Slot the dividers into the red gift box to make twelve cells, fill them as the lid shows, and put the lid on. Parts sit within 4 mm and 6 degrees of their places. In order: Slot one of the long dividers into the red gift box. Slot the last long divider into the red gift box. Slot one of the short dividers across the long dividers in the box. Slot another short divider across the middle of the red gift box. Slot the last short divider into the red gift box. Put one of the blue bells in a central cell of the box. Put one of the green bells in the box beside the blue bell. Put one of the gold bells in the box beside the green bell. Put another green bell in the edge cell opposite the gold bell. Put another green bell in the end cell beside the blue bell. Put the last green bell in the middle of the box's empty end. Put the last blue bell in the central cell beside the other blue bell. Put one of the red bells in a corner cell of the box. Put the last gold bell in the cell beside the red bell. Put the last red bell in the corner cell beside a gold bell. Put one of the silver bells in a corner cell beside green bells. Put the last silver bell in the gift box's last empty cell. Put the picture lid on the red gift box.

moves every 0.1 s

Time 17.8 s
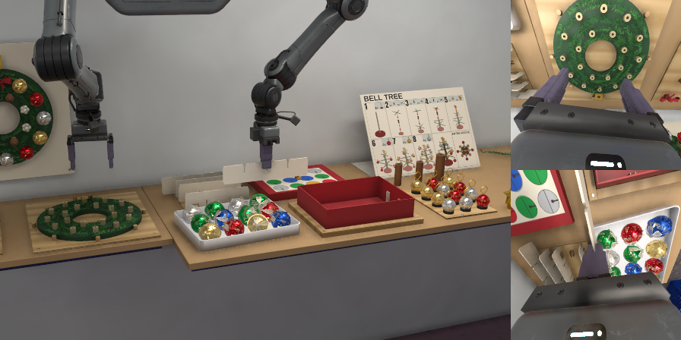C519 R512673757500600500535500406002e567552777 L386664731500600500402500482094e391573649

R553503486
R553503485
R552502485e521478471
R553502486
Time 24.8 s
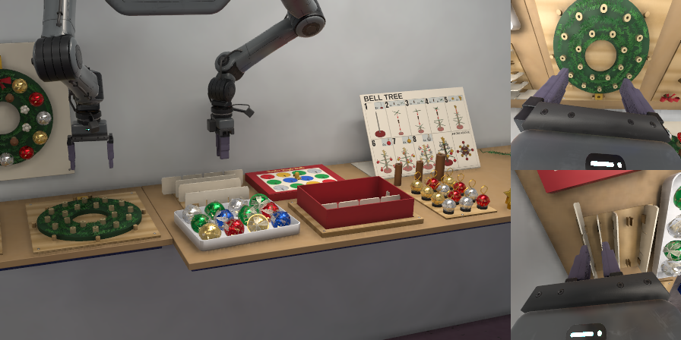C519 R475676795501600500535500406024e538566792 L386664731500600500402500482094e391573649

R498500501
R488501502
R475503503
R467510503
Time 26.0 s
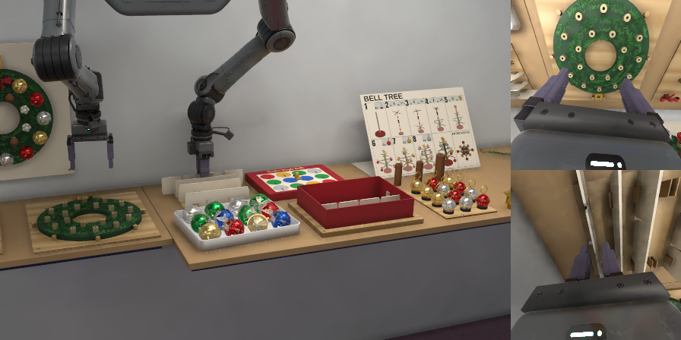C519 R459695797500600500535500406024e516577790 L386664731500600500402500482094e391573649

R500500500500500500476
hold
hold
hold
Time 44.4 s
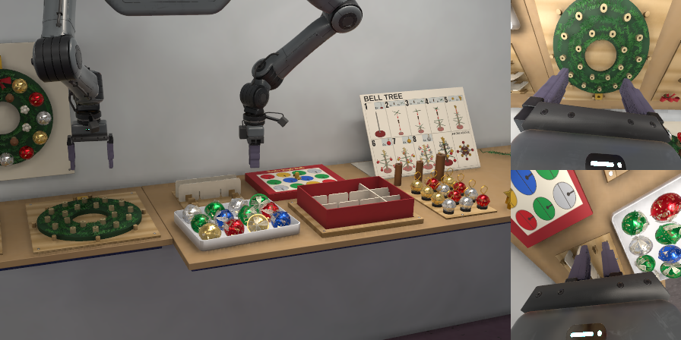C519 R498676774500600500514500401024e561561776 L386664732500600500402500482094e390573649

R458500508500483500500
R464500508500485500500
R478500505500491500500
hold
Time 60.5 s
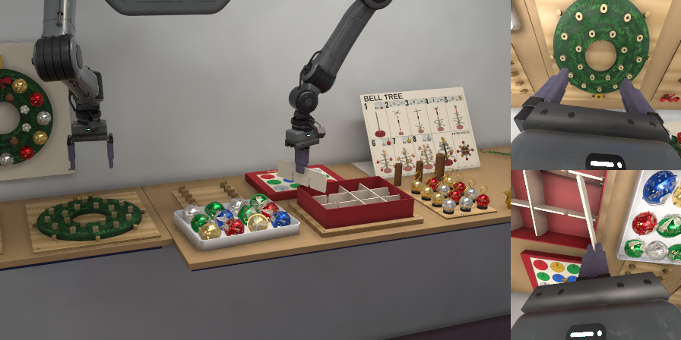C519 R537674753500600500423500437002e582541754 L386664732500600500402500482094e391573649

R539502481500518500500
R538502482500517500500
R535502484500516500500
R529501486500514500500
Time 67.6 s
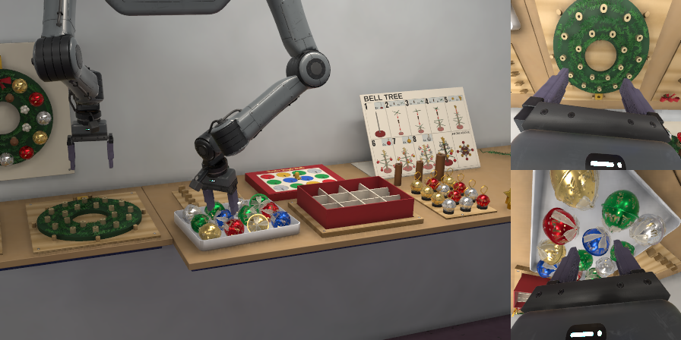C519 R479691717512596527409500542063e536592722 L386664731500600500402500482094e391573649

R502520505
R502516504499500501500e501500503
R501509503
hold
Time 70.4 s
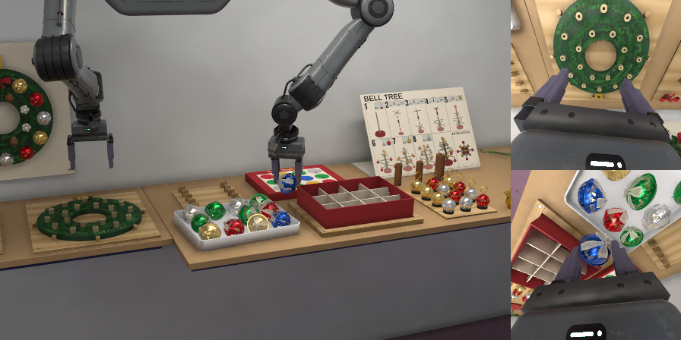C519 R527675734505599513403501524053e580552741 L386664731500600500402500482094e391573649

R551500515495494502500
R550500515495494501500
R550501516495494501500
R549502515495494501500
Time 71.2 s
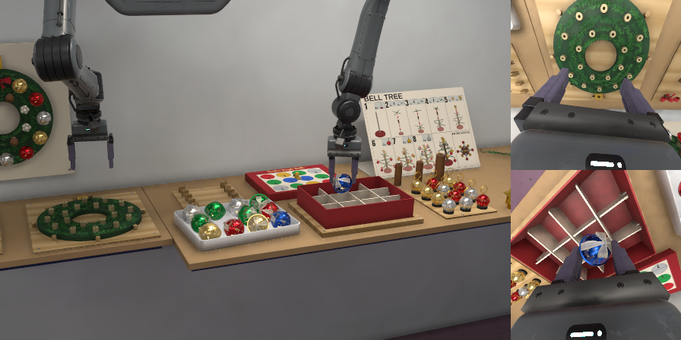C519 R566681746499600500400499508053e585537748 L386664732500600500402500482094e391573649

R504529501
R501521501500500500510
R501511499499500500509
hold
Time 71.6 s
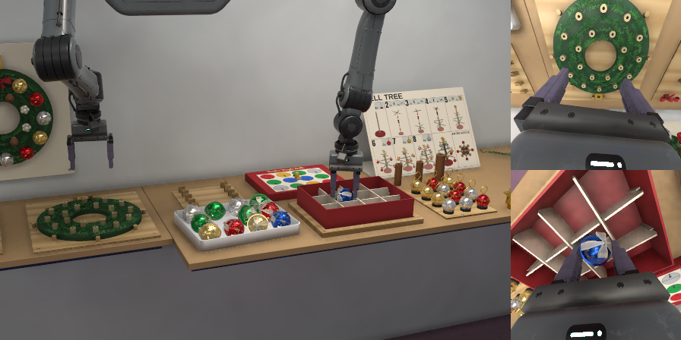C519 R567690746499600500400499508053e582546748 L386664731500600500402500482094e391573649

R500500501
hold
hold
hold
hold
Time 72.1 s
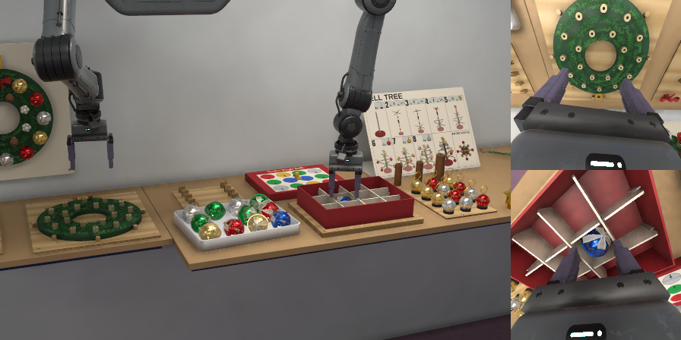C519 R567690746499600500400499508062e582546748 L386664731500600500402500482094e391573649

R499487499
R496475499
R489476497500501500500
R478483493498502500500
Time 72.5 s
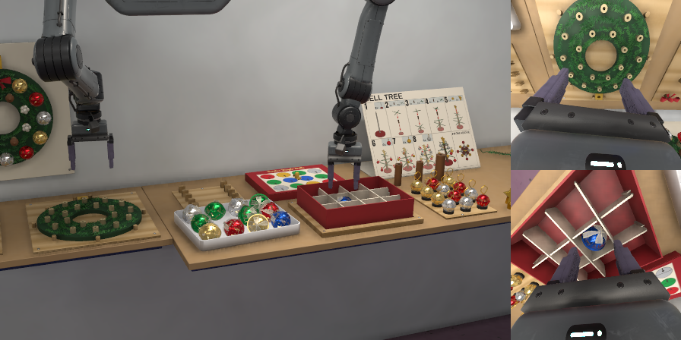C519 R564682746500600500400500508062e584539748 L386664732500600500402500482094e391573649

R464492489497502501500
R456499488497503501500
R451503486496504501500
R450503486496504501500
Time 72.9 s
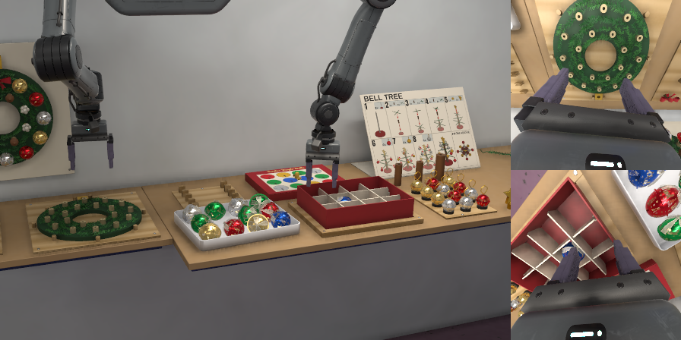C519 R546681740498600494401499513062e583543748 L386664731500600500402500482094e391573649

R450502485496504501500
R450502484495503501500
R450502485495503501500e486527502
R450502487496504501500e484528503
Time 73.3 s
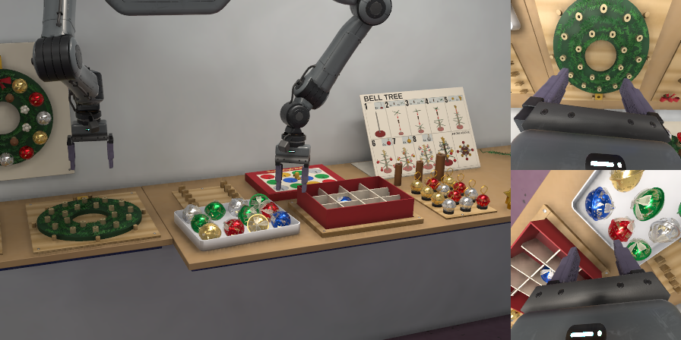C519 R524682733497599488402499518062e578554748 L386664731500600500402500482094e391573649

R450502486496504501500
R451502484496504501500
R451502485496503501500
R450502486496503501500
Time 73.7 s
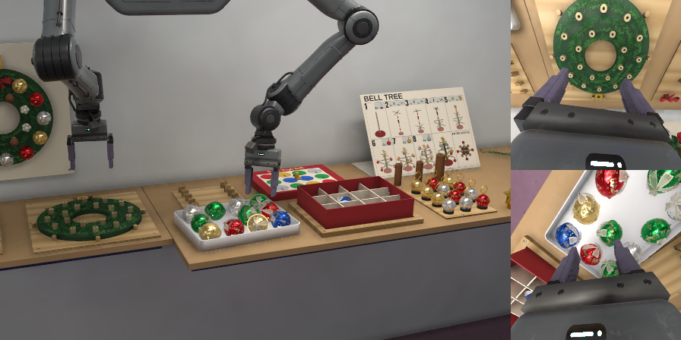C519 R502683726494598482403499524062e570567747 L386664731500600500402500482094e391573649

R450502486496504501500e473531497
R451502485496504501500e470530497
R451502486496504501500e468529495
R451502486495503501500
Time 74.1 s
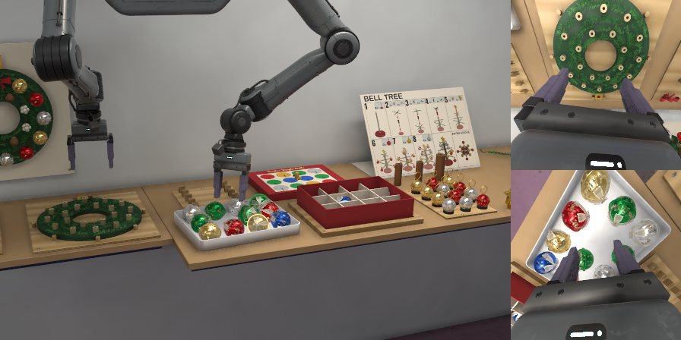C519 R480683720492597477405499530062e557580745 L386664731500600500402500482094e391573649

R456502487496503501500
R464501489497503500500
R480500493
hold
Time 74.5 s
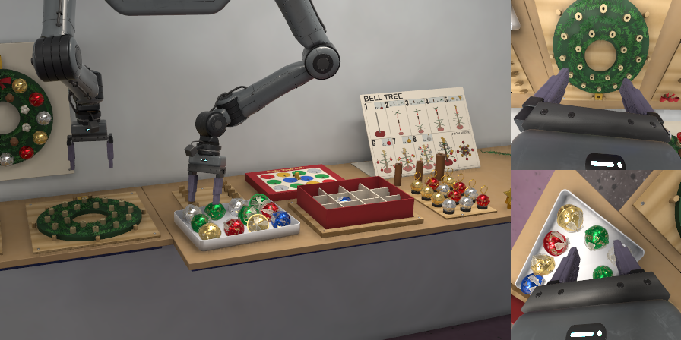C519 R465684715491596472406500533062e546588741 L386664731500600500402500482094e391573649

hold
hold
R499508498500500501500
R498517496
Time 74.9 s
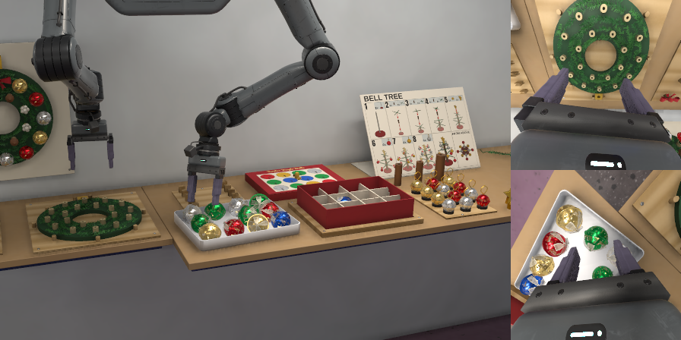C519 R465685715490596472406500533062e545588741 L386664732500600500402500482094e391573649

R498521494e490505502
R497521494499500500500
R498519495
R498516495
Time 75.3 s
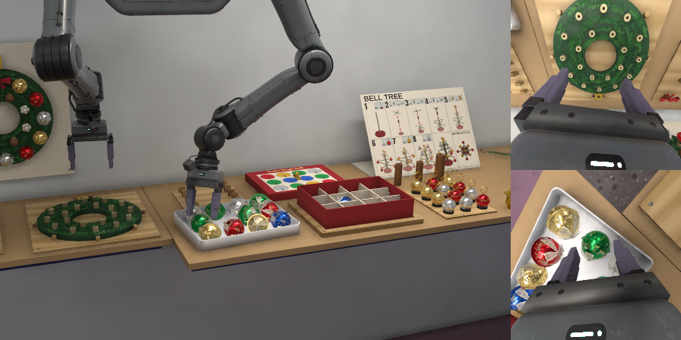C519 R464695712490595472406500533062e540591741 L386664732500600500402500482094e391573649

R500509497
R500503500
hold
R500500500500500500481
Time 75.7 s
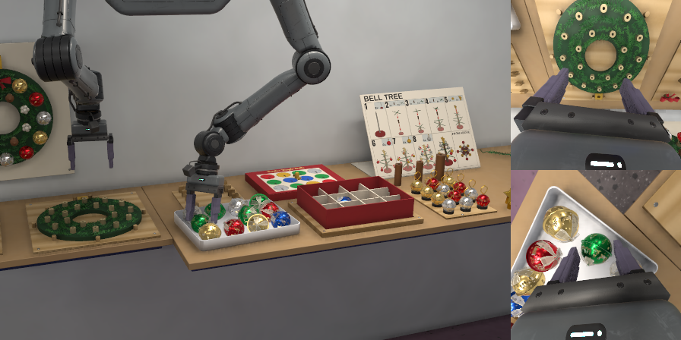C519 R464697711490595472406500533062e539591740 L386664731500600500402500482094e391573649

hold
hold
hold
hold
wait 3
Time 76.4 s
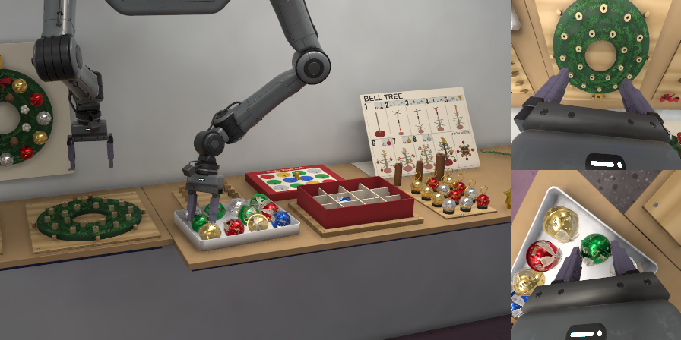C519 R464697711490595472406500533053e539591740 L386664731500600500402500482094e391573649

R500484500
R501468500
R506459501e521489502
R513457501e525485503
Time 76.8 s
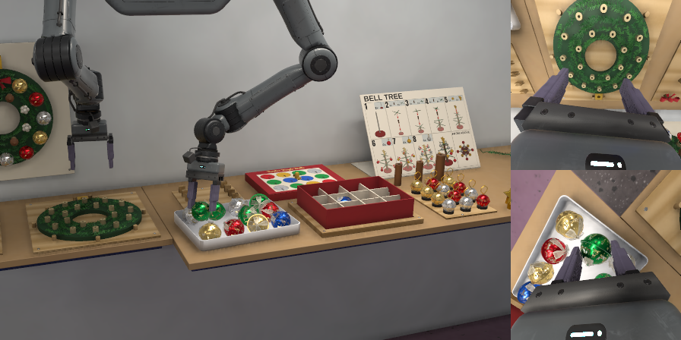C519 R465685712490595472406500533053e545588740 L386664731500600500402500482094e391573649

R526466504502498500500e531480504
R539478505503495499500e535475507
R549489507504495499500e536470509
R553497509504495499500e536466509
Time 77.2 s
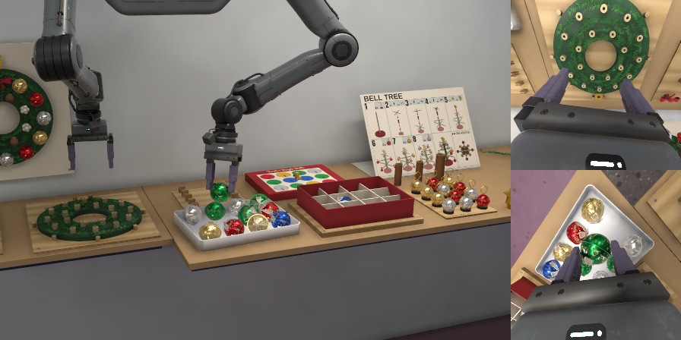C519 R480674714492597475404499528053e560578743 L386664732500600500402500482094e391573649

R555501508504495499500e534465507
R555501508505495500500e531464505
R555500509505495500500
R555500509505495499500
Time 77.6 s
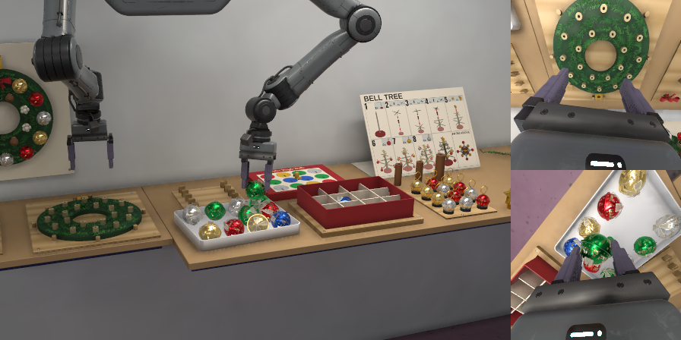C519 R505675718494598481402498521053e574562746 L386664731500600500402500482094e391573649

R554500509505495499500
R554501508504495499500
R555501508504495499500
R555500509505495499500
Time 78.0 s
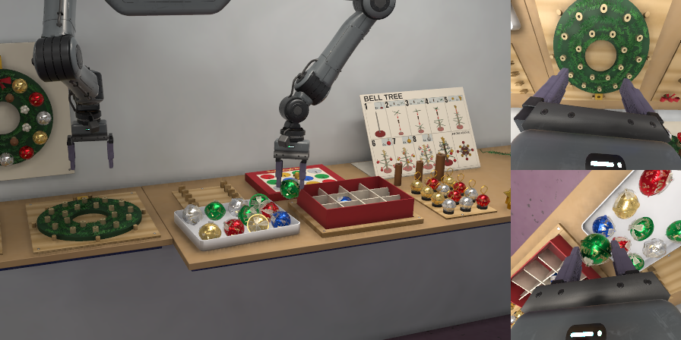C519 R529675722497599488401499513053e581547746 L386664731500600500402500482094e391573649

R555500509505495499500
R555500508504495499500
R554500509504495499500
R554501508505495499500
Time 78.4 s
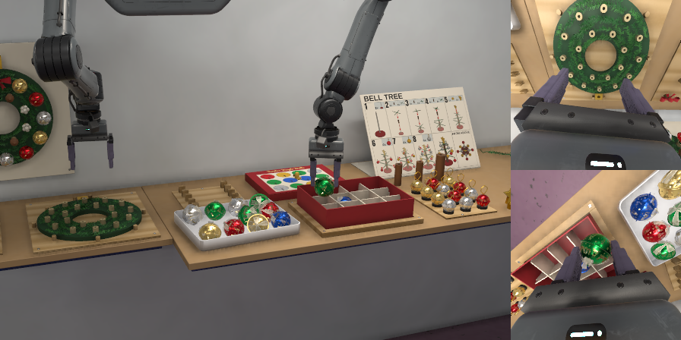C519 R553675727499600494400499505053e585537746 L386664731500600500402500482094e391573649

R549506507505496499500
R541512507504496499500
R527523505
R515531503
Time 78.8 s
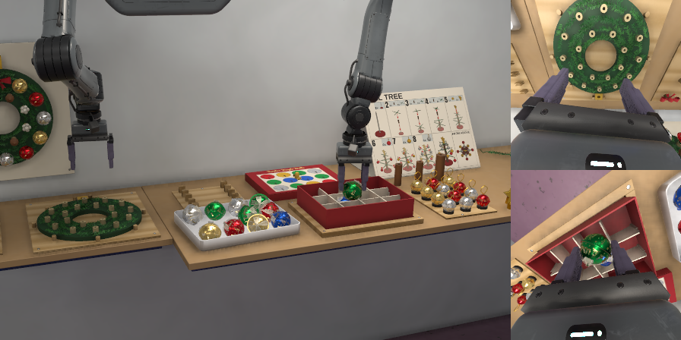C519 R571681730500600500400500499053e585538745 L386664732500600500402500482094e391573649

R505529501e491527500
R501522500500500500510
R500512501500500500509
hold
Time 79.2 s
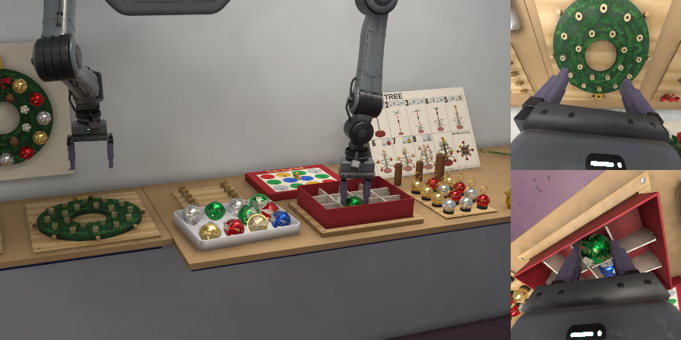C519 R572690730499600500400499499053e582547745 L386664731500600500402500482094e391573649

hold
hold
hold
hold
hold
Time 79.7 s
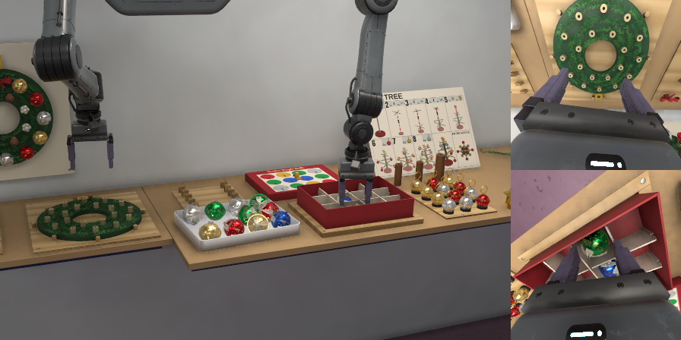C519 R572690730500600500400500499062e582547745 L386664731500600500402500482094e391573649

R499487499
R497476499
R490476497499501500500
R478483493498502501500
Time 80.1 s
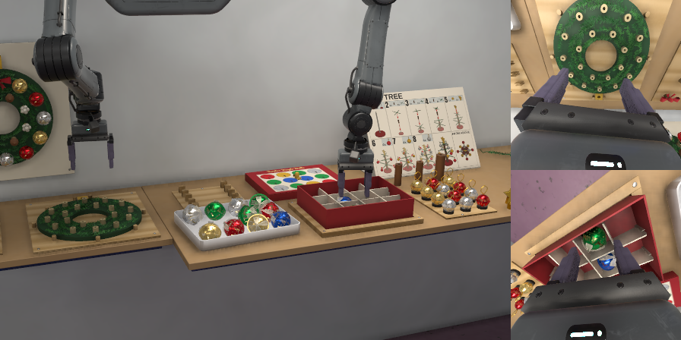C519 R570683729500600499400500500062e584540745 L386664732500600500402500482094e391573649

R465492489498504501500
R457499486497506501500
R452502485496506501500
R451502486496506501500
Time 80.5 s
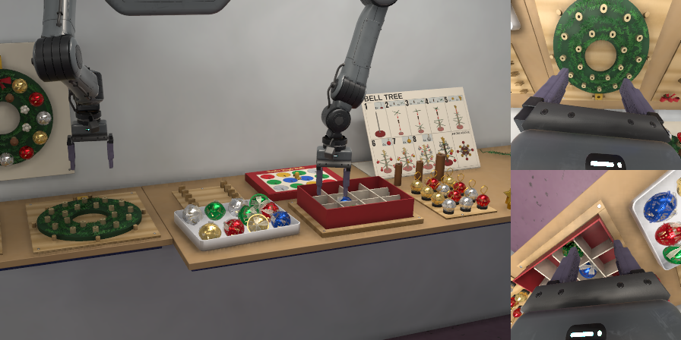C519 R553681723498600495400499507062e584542745 L386664731500600500402500482094e391573649

R451502485496506501500
R451503485496506501500
R451503485496506501500e489525498
R451502486497506501500e487526498
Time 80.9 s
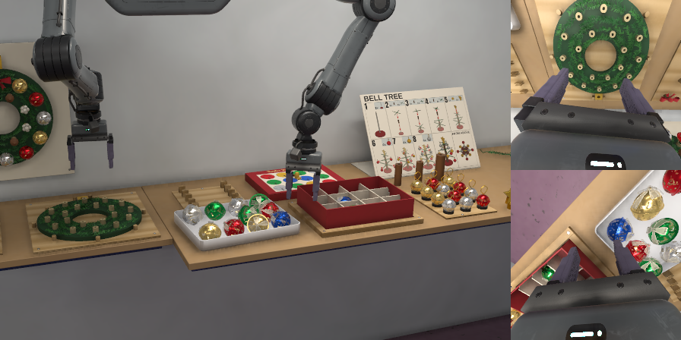C519 R531682716496599489401498517062e580552743 L386664731500600500402500482094e391573649

R451502486497506501500e486526496
R452502484496506501500e484527494
R451502484496506501500e482528494
R451502485496506501500
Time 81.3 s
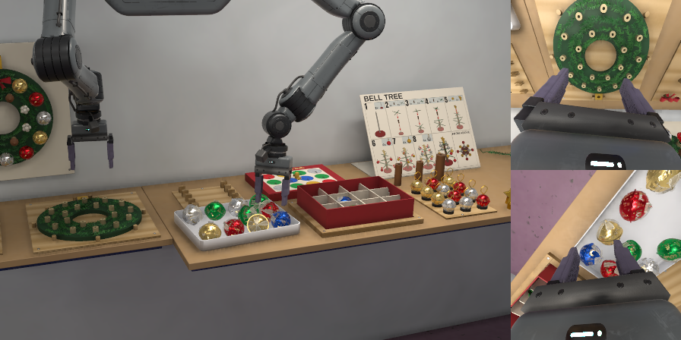C519 R509683710494599484403498526062e573564741 L386664731500600500402500482094e390573649

R451502486496506501500
R451502485496506501500
R451502485496506501500
R452502485496506501500e472525490
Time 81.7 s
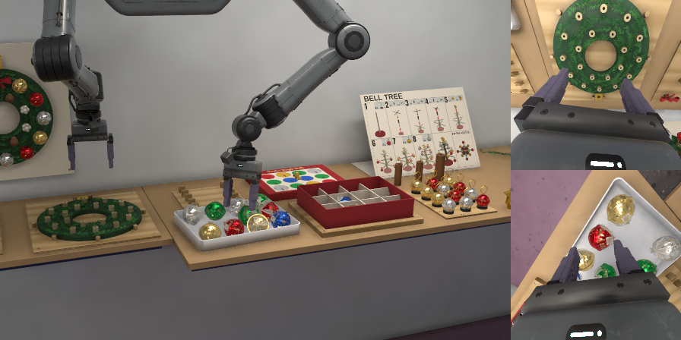C519 R488684703491597479406499535062e562576736 L386664731500600500402500482094e390573649

R457501487497505500500e474522491
R465501490497504500500e478517491
R480501494498503501500
hold
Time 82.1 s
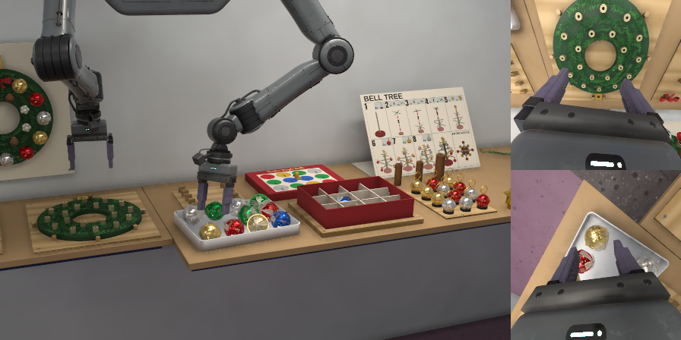C519 R473684698489596476409500541062e553584732 L386664731500600500402500482094e391573649

R501500500500500500500
hold
R499501499
R499508498
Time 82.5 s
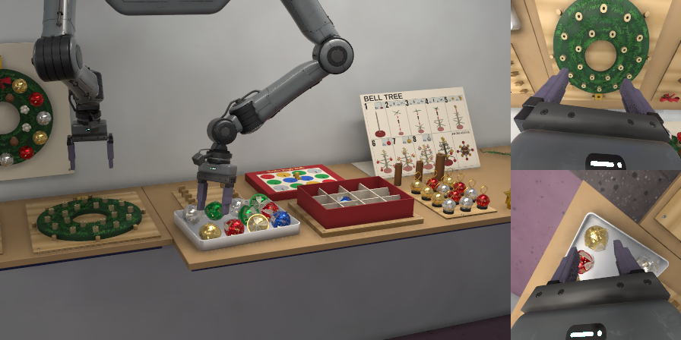C519 R473684698489596476409500541062e553584732 L386664731500600500402500482094e391573649

R499516496
R498520495
R497521495
R497519495
